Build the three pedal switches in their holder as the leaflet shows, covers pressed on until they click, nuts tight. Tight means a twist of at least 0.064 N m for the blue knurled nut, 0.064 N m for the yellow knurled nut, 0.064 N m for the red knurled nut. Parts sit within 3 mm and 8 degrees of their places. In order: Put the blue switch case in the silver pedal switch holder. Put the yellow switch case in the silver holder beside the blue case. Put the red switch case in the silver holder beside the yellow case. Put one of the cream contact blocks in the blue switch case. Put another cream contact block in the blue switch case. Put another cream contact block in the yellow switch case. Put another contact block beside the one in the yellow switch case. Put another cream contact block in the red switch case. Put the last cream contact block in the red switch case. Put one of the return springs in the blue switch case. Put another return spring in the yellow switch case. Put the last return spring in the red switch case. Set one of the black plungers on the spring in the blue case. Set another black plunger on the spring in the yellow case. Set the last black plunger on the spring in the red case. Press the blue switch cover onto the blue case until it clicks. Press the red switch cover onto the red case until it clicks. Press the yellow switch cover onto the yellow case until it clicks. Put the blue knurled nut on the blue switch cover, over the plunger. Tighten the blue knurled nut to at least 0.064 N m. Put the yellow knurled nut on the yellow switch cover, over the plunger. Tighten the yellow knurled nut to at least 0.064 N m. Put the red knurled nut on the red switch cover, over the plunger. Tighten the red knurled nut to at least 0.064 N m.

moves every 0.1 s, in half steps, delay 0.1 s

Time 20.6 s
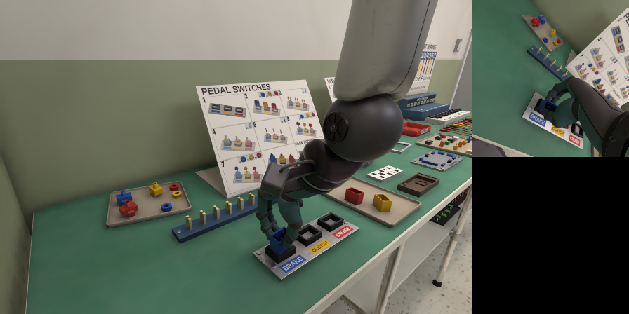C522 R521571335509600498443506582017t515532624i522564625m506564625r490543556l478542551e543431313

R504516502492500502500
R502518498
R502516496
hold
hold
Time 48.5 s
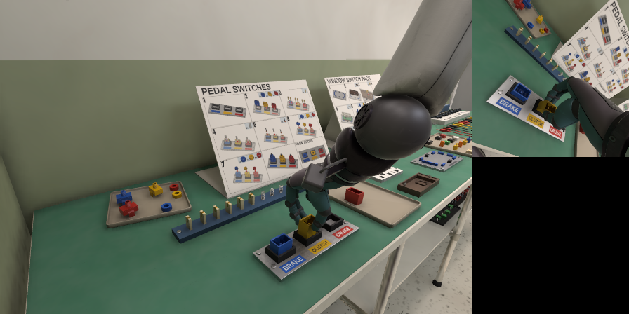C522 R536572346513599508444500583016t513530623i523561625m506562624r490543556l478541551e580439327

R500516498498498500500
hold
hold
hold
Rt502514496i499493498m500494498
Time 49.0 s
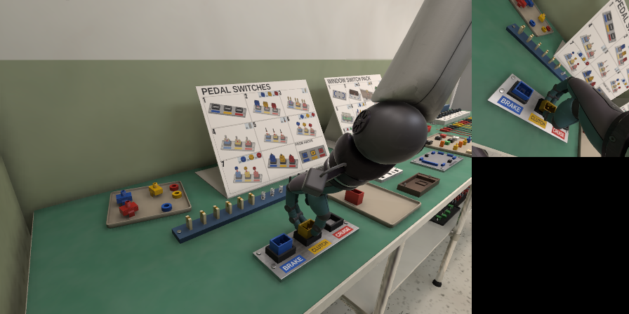C522 R535574346512599506444502583017t514530624i523562625m507562624r490543556l478541551e580441329

Rt500503499i500498499m500498499
Rt500498500i500501500m500501500
Rt500496500i500503500m500504500
Rt500494500i500507500m500507500r500500501l500500501
Rt501493500i500509500m500508500r500500503l500500503
Rt501496500i500506500m500505500r500499504l500499503
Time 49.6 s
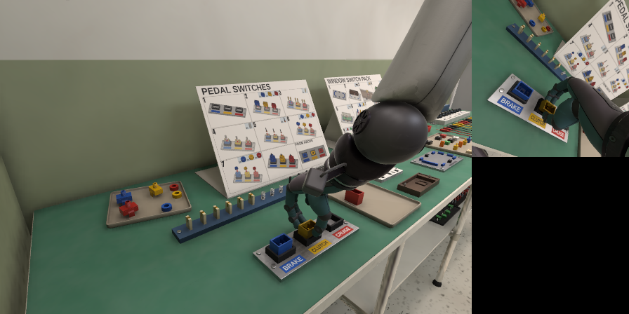C522 R536574346512599506444502583025t514526624i523565625m507566624r490543556l478541551e580441329

Rm500502501r500498507l501498506
R500494500r500499504l500499503
R500474500t500500501r499501503l500500503
R502456500500504500500r500500502l500500502
R508448506500510500500r500500502
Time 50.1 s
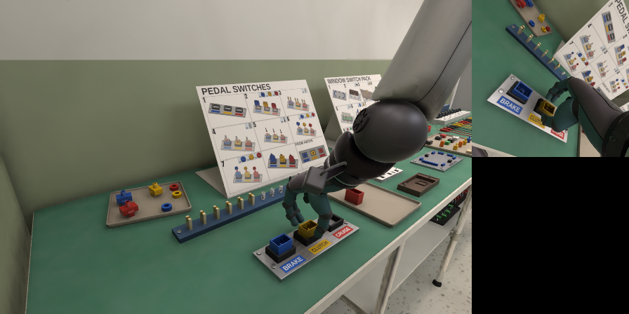C522 R536573346512599506444501583034t515522624i523571625m507571625r490541563l478540557e580440328

R516450511498518502500e500450452
R527460521498528502500r500499501l501500501
R533470529498538504500r500499501
R537480533500542504500
R539486534500546504500r500500501l500499501
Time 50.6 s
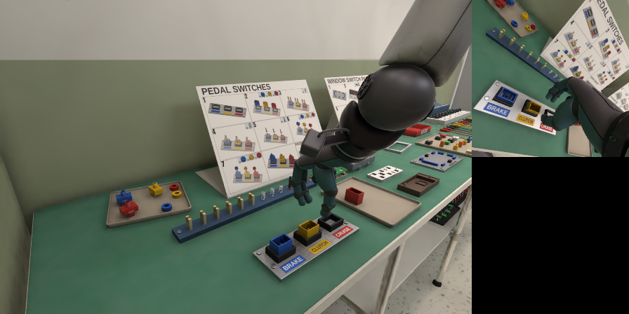C522 R539564350512599504457502590034t515522625i523571625m507571625r490541565l479540559e579429319

R541492534500546504500r500500501
R541494536500546504500
R541498534500546504500e492500500
R541498534500546502500e492502502
R539500534500546502500
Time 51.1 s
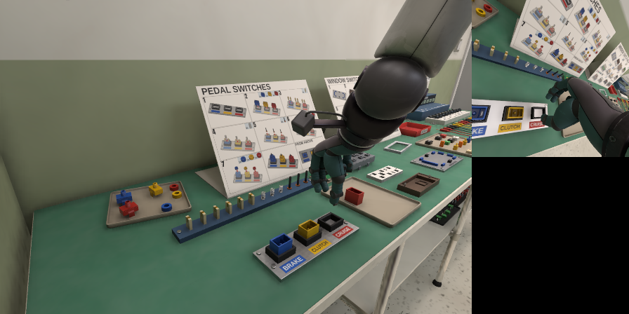C522 R548562357509600500490501599034t515522625i523571625m507571625r490540566l479539560e577428317

R539500534500546502500
R539500534500544504500
R541498534502544504500
R541498532502546504500
R541498532502546504500
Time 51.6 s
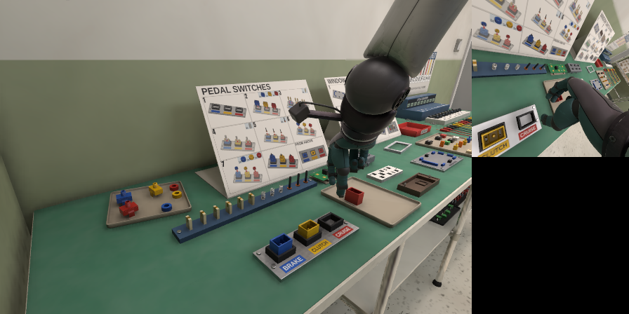C522 R556562365506600497524501597034t515522625i523571625m507571625r490540566l479539560e576428318

R539498534502546502500
R539500534502546502500e503512514
R539500534502546502500
R541502532502546502500
R541502532504544502500
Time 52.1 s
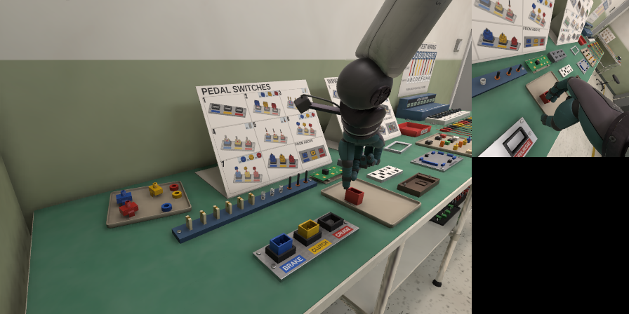C522 R565562372502600498555501583034t515522625i523571625m507571625r490540566l479539560e575431320

R539504532504544502500
R537506531504542502500
R531508527502536502500
R525516517502526502500
R516518511502516500500
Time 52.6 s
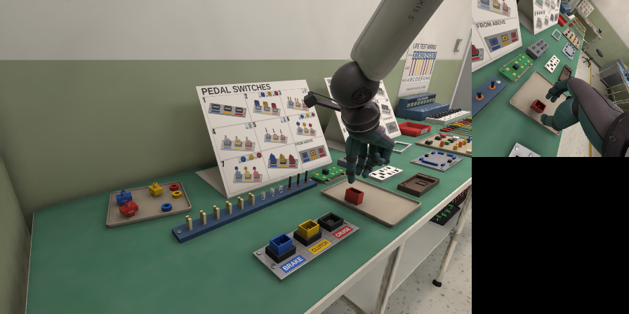C522 R573563380500600499579500562034t515522625i523571625m507571625r490540566l479539560e576435324

R508516504
hold
hold
R500498498500500500500
hold
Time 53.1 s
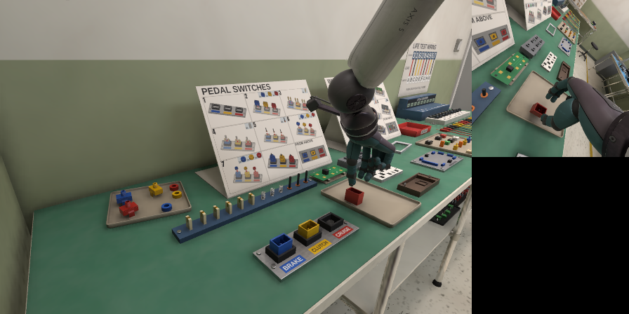C522 R575566381500600500583500556034t515522625i523571625m507571625r490540566l479539560e576438327

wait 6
R500498496
hold
hold
hold
R500518498
R498538500
R498550500
R500546500
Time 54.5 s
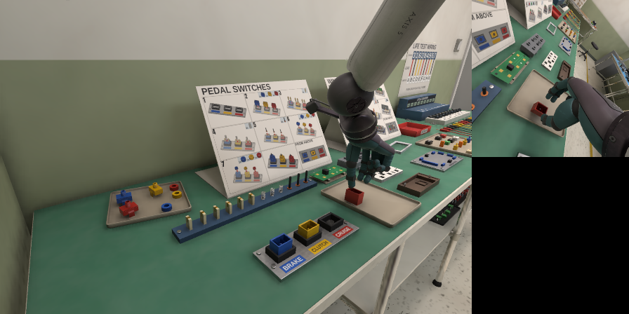C522 R574569381500600500583500556034t515522625i523571625m507571625r490540566l479539560e576439328

R500530500
R502516498
hold
R502500498500502500500
hold
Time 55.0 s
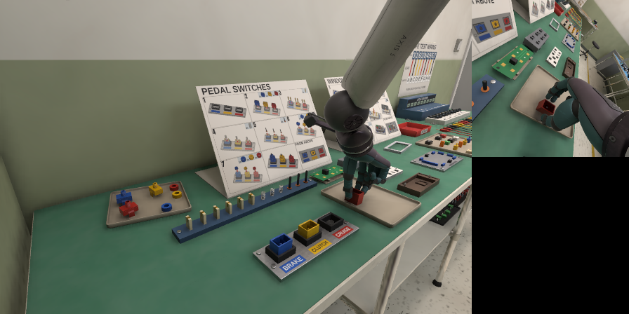C522 R574575382500600500583500556034t515522625i523571625m507571625r490540566l479539560e574444332

hold
hold
Rt500506500i501496500m500495500
hold
Rt500506500i500496500m500495500
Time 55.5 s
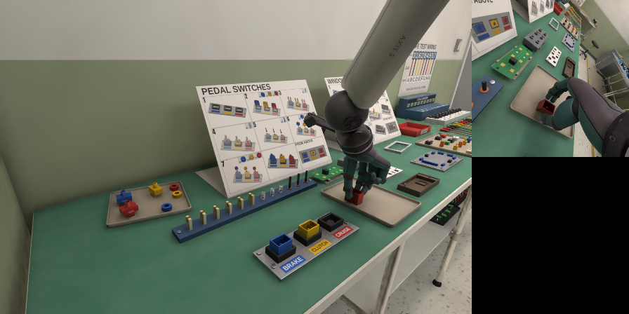C522 R574575382500600500583500555030t515525625i524570625m507569625r490540566l479539560e574444332

Rt500506500i500496500m500495500
Rt500505500i500496500m500495500
Rt500505500i500496500m500495500
Rt500500499i500495500m500500499
Rt501507498i499498500m499497499l500500499
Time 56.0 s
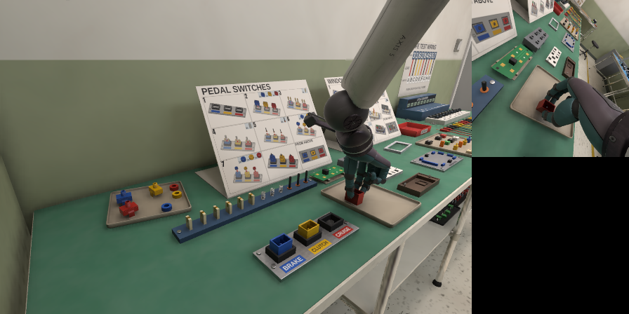C522 R574575382500600500583500555019t515530625i524564625m507564626r490540566l479539560e574444332

Rt502516495i499495498m499493497r500500497l501500498
Rt503525492i498492497m499489496l501500497
R500488496t502524491i499490496m499489495r500500497
R500468496500498500500t502523492m499488495r500500497l501500497
R498450494500494500500r500500497
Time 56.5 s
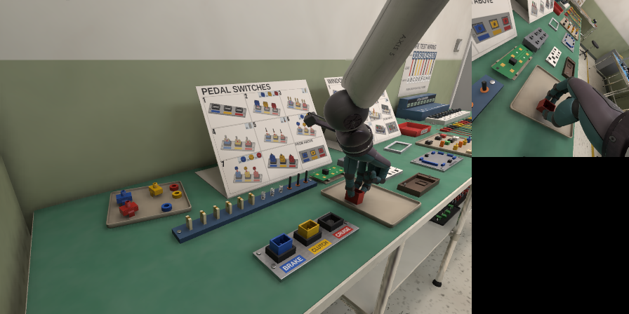C522 R574574381500600500583500555017t515532624i524564625m506563625r490540563l479539557e574444332

R494446490500486498500i498489497m500488495r500500497l501501497
R487454484500476496500r500500497
R481462479500466496500l500500498
R477472475500458494500r500501497l500500498e501468470
R477478473500456494500
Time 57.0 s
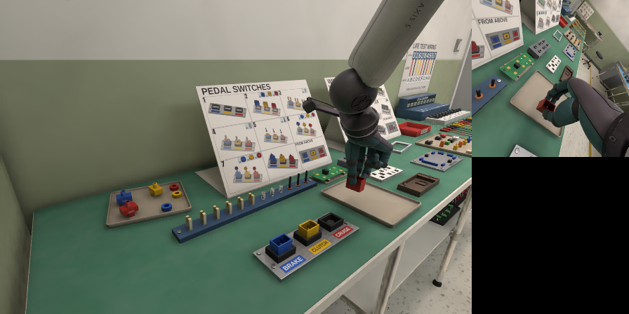C522 R572565379502600500574499567017t515532624i523564625m506563625r490540559l479539553e575436325

R477484471502454494500
R477488473502454494500t501522492r499501499l500501499
R477492471502454494500
R477496471502454494500
R477498471504454494500r500501499l500501499
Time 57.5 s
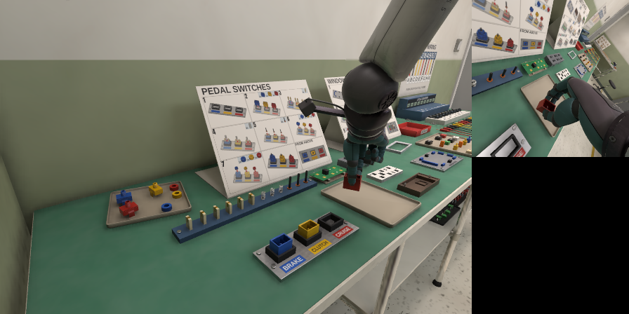C522 R567562374507600502547495588017t515532624i523564625m506563625r490541557l479540552e574431320

R477498473504454494500
R477498473504456494500
R477498471504456494500
R477500471504454496500e532500499
R477500471506454496500e536504501
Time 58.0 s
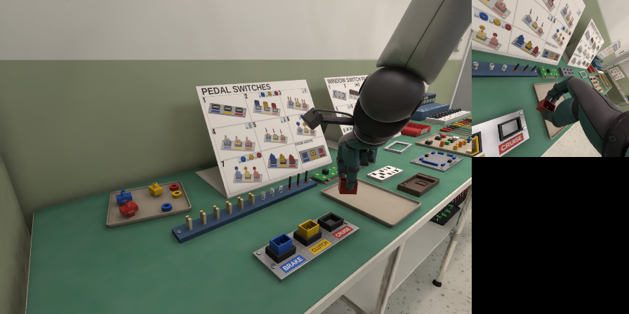C522 R562562368511599508514491599017t515532624i523564625m506563625r490542556l478541551e576429319

R477500471506454496500e538506501
R477500471506454496500
R477502471506454496500
R479504471506454498500
R479506471506454498500
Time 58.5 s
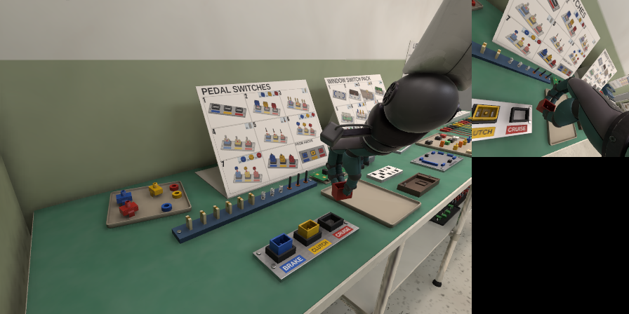C522 R557562362511598515479487597017t515532624i523564625m506563625r490542556l478541551e583430318

R479506473506454498500
R479510473506456498500
R481514475506460500500
R485518479506468500500
R489524484504476500500
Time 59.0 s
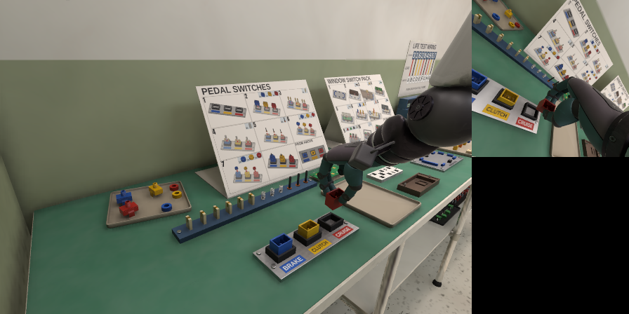C522 R552564357506597522449484585017t515532624i523564625m506563625r490542556l478541551e591434320

R494522490502486500500
R496516494
hold
hold
hold
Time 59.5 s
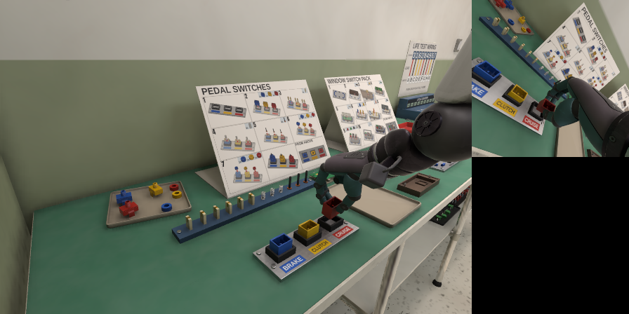C522 R551568356504597524443483580017t515532624i523564625m506563625r490542556l478541551e594439323

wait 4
Rt500522492r500501500l500501500
hold
hold
R502498498502496500500e512504500
R502500498502492500500e518506499
R504502496502490500500e518508499
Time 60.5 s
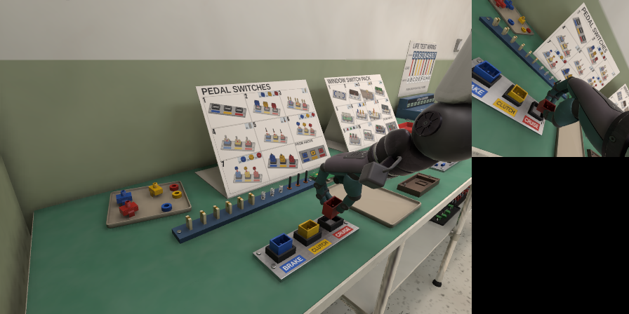C522 R551568356504597524442483580016t514532624i523564625m506564625r490543556l478542551e595439323

R502506498
R500508498
R500510498
R500510496
R498508494
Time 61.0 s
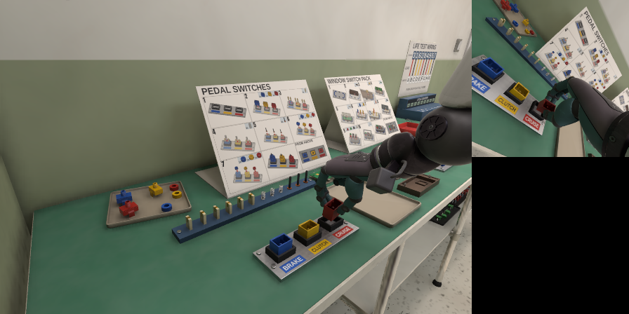C522 R551569356503597525439482577016t514532624i523564625m506564625r490543556l478542551e597440324

R496504494
R496502492496500500500
R500502494492500500500
R502502500484500503500t502521492i499489496
R504502504480500503500
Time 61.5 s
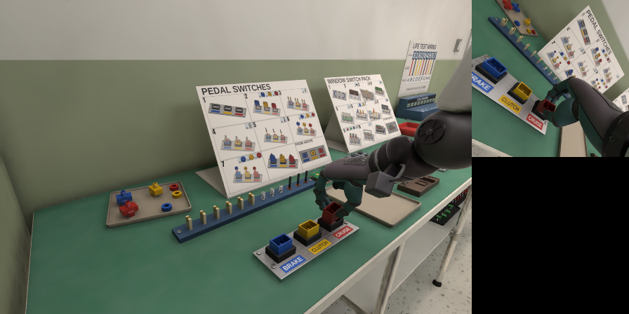C522 R550570355503597523439483577016t513532624i523564625m506564625r490543556l478542551e597441325

R504504506476500503500
R502504506476500503500
R502506506476500505500
R502510504480500503500
R502512504486500503500
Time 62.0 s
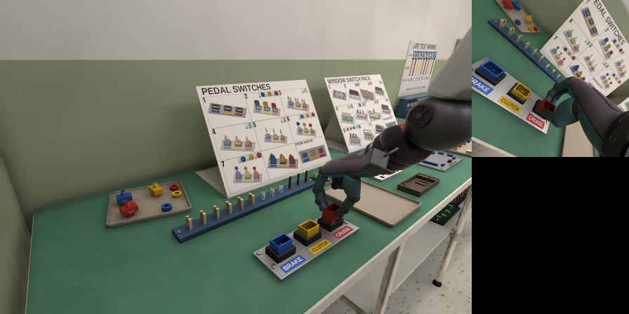C522 R551571356501600508439494579016t514532624i524563625m506564625r490543556l478542551e599439322

R502514502
R502518500496500500500
R500516498
R498514496t503523493i499491498
hold
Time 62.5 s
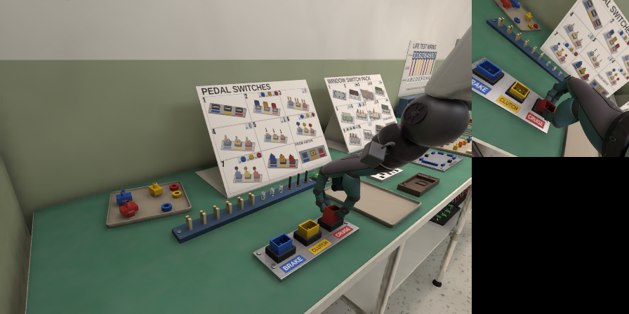C522 R552573357499600502440498580016t513531624i523563624m506563625r490543556l478542551e601440322

hold
hold
R496498494
R496486494
R496470494
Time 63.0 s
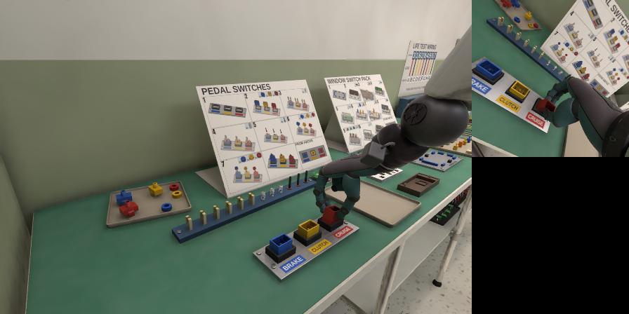C522 R552573357499600502440498580017t513532624i524563625m506563625r490543556l478542551e601440322

R498460496
R500466498t503522492i498489496
hold
hold
hold
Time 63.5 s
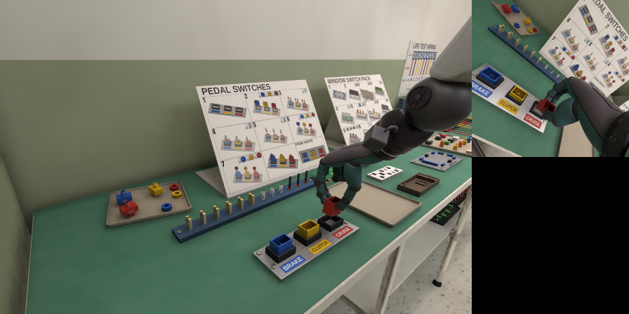C522 R551567356500600502439499579017t514532625i523563625m506563625r490543556l478542551e601435317

hold
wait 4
R500500498506500496500
R498500494514502491500
R496502492520502489500e449492514
R496502492520502487500e449496516
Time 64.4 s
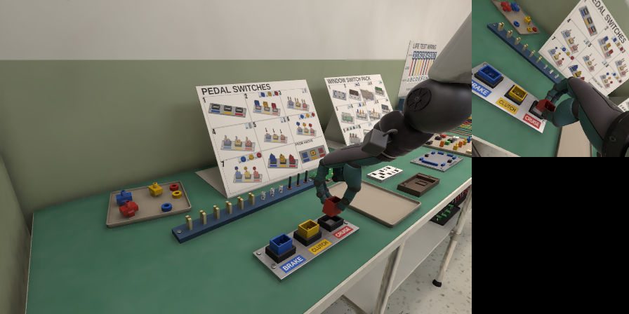C522 R551567356502600506440497580017t514532625i523563625m506563625r490543556l478542551e598434318

R498502494520502487500e451500518
R498502492520502487500
R498502492522502487500
R498502492522502487500
R498502492522502487500
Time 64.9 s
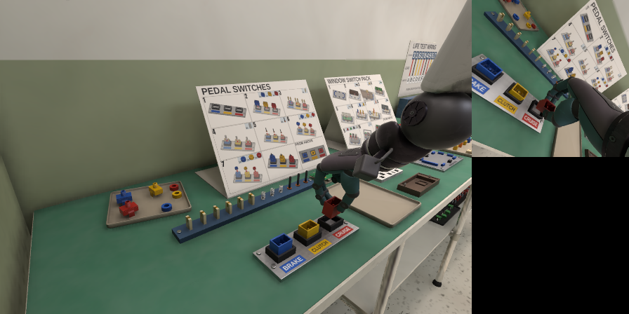C522 R551568356511597521440490579017t514532625i523563625m506563625r490543556l478542551e587434322

R500502492520502487500
R500502494514502491500
hold
hold
hold
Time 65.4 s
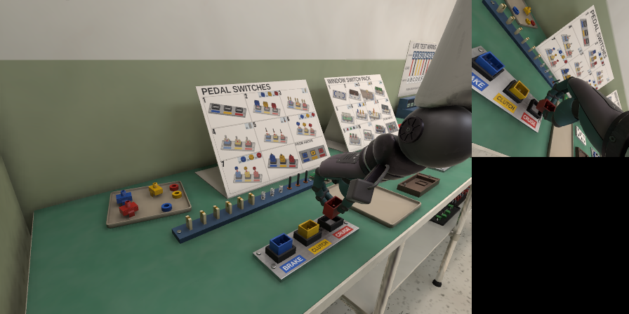C522 R551568355518593531440486579017t514532625i523563625m506563625r490543556l478542551e580437326

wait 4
R500498498
hold
hold
R500500498
R500504498502498498500
R500506498
R500506500
R500506500
R500508498
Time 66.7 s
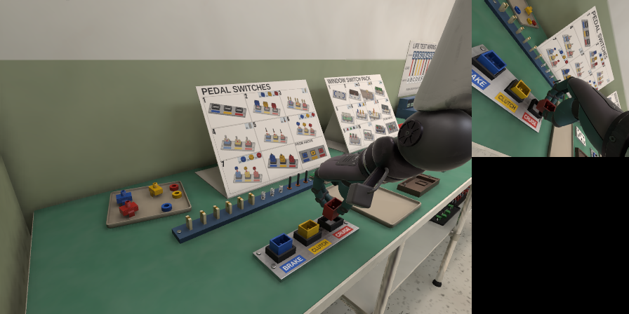C522 R551569355519593531440486578017t514532625i523563625m506563625r490543556l478542551e580438327

R498510496
R496508494
R496504494498500500500
R500500492496500500500
R502500494490500502500
